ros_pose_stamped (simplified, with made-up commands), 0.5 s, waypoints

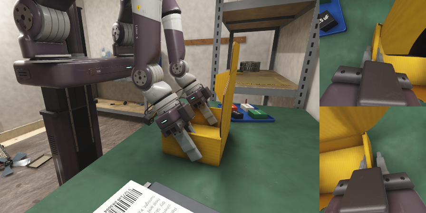R 501 -151 895, 59 -2 -81, -4 -100 0, 25. L 505 80 895, 59 -2 -81, -3 -100 0, 13. Base. Camera 581 -517 1126, -42 86 -29, 90 43 -2
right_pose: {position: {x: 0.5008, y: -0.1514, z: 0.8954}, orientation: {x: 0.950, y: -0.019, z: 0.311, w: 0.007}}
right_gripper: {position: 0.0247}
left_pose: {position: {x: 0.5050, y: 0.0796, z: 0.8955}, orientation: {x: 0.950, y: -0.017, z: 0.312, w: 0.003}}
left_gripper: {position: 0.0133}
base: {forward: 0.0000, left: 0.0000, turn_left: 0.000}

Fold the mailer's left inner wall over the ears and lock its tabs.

right_pose: {position: {x: 0.4992, y: -0.1516, z: 0.8964}, orientation: {x: 0.950, y: -0.019, z: 0.312, w: 0.007}}
right_gripper: {position: 0.0243}
left_pose: {position: {x: 0.5032, y: 0.0799, z: 0.8964}, orientation: {x: 0.949, y: -0.017, z: 0.313, w: 0.003}}
left_gripper: {position: 0.0038}
base: {forward: -0.0011, left: -0.0002, turn_left: 0.000}
